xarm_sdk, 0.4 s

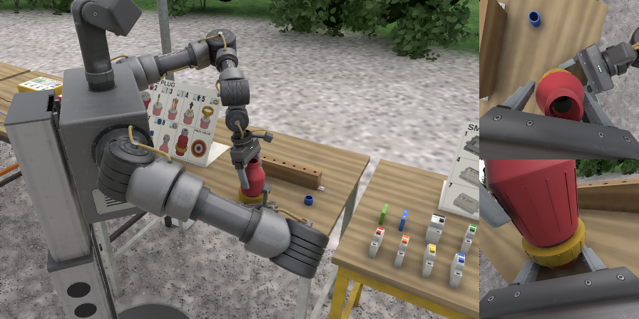R 451 -2 876, 15 91 -38, 99 -17 0, 69. L 453 12 975, 19 -20 -96, -74 -67 0, 90. Base. Camera 67 -942 1684, 29 80 -53, 94 -34 0
right.set_servo_cartesian([450.7, -1.6, 876.0, -179.5, -67.8, 80.0])
right.set_gripper_position(532)
left.set_servo_cartesian([453.1, 12.4, 975.2, -179.9, -16.1, -48.2])
left.set_gripper_position(695)
base.move(0.0, 0.0, 0.0)

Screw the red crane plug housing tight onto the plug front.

right.set_servo_cartesian([450.5, -1.9, 877.2, -179.8, -68.1, 80.2])
right.set_gripper_position(479)
left.set_servo_cartesian([454.7, 11.7, 973.2, -179.7, -0.4, -48.2])
base.move(0.2, 0.0, 0.0)
